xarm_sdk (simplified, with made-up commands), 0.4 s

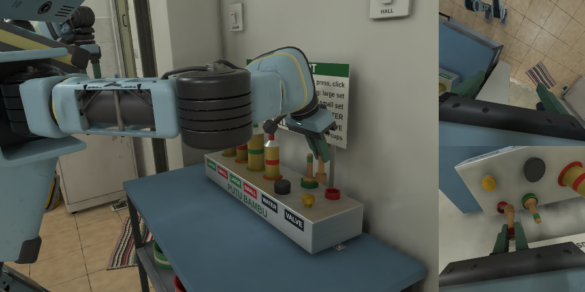R 571 -478 188, 41 -11 -91, 25 97 0, 13. L 362 300 347, 0 1 -100, 0 100 1, 110. Base. Camera -90 -898 463, 61 73 -30, 75 -66 -7
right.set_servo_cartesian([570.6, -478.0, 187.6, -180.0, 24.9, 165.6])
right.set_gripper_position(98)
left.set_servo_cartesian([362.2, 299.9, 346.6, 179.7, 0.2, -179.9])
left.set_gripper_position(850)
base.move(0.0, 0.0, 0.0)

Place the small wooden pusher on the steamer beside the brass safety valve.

right.set_servo_cartesian([581.6, -501.9, 171.1, -179.9, 25.0, 165.5])
right.set_gripper_position(0)
left.set_servo_cartesian([362.4, 299.9, 346.4, 179.7, 0.2, -179.9])
base.move(-0.1, -0.1, 0.0)
